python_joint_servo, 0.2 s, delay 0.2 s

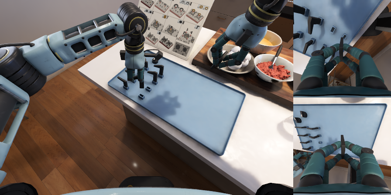R joints 116 61 -96 107 -75 91 -9, 470 -236 242, 15 12 -98, -53 -83 -19, 1, tips 19 -7 130, 19 10 130, -19 10 130, -19 -7 130. L joints 86 19 -80 84 -95 98 -120, 497 38 127, 0 0 -100, -100 7 0, 1, tips 19 7 130, 19 -10 131, -19 -10 130, -19 7 130. Torso joints 749. Base. Head 0 55. Camera 127 -1 523, 57 0 -82, 0 -100 0
right.servo_j([2.018, 1.062, -1.670, 1.871, -1.302, 1.589, -0.165])
right.gripper.move(0.001)
right.move_thumb(0.019, -0.007, 0.130)
right.move_index(0.019, 0.010, 0.130)
right.move_middle(-0.019, 0.010, 0.130)
right.move_ring(-0.019, -0.007, 0.130)
left.servo_j([1.496, 0.327, -1.392, 1.463, -1.660, 1.718, -2.093])
left.gripper.move(0.001)
left.move_thumb(0.019, 0.007, 0.130)
left.move_index(0.019, -0.010, 0.131)
left.move_middle(-0.019, -0.010, 0.130)
left.move_ring(-0.019, 0.007, 0.130)
torso.move(0.749)
base.move(0.000, 0.000, 0.000)
head.move(0.001, 0.960)

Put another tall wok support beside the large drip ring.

right.servo_j([2.019, 1.062, -1.670, 1.872, -1.302, 1.589, -0.164])
right.gripper.move(0.000)
right.move_thumb(0.019, 0.021, 0.113)
right.move_index(0.019, -0.032, 0.094)
right.move_middle(-0.019, -0.033, 0.092)
right.move_ring(-0.019, 0.033, 0.094)
left.servo_j([1.543, 0.316, -1.345, 1.453, -1.631, 1.784, -1.351])
left.gripper.move(0.000)
left.move_thumb(0.019, -0.023, 0.108)
left.move_index(0.019, 0.034, 0.093)
left.move_middle(-0.019, 0.032, 0.095)
left.move_ring(-0.019, -0.033, 0.095)
